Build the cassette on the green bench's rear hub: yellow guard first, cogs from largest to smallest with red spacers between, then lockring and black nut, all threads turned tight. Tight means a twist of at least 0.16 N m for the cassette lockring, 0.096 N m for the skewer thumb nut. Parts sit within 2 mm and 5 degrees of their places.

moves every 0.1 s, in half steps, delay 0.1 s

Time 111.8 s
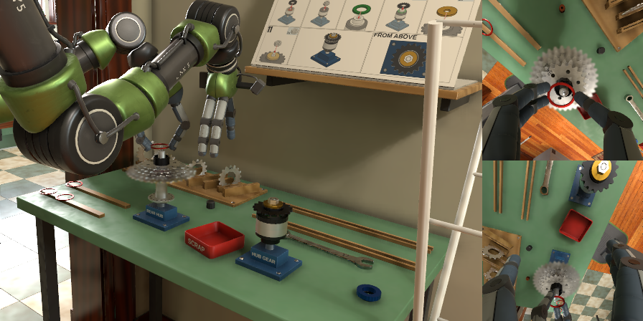C517 R492559480500600500473500404126t500425646i512574647m488574647e447536395 L459566497500600501600500509036t500526645i512473647m488473646e373545455

hold
hold
hold
hold
L504500499
L506502499
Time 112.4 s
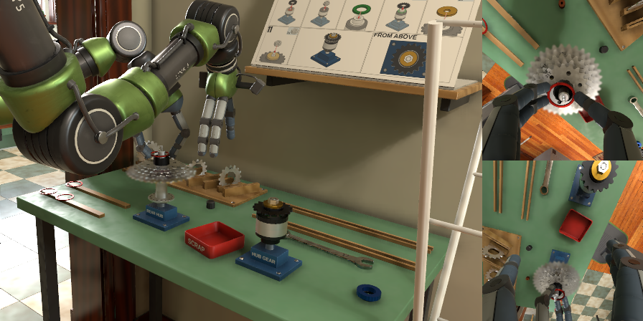C517 R492559480500600500473500404126t500425646i512574647m488574647e447536395 L460570497500600500600500508036t500526645i512473647m488473646e372545454

L506506499
L502510499
L500512498
L499512498
Lt500495499i500506498
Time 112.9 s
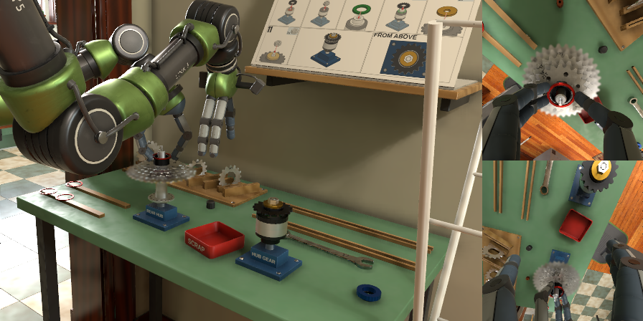C517 R492559480500600500473500404126t500425646i512574647m488574647e447536395 L461572497500600500600500508036t500526645i512473647m488473646e373545455

hold
Lt500495499i500503499m500507498
hold
hold
L500496500
L498490500
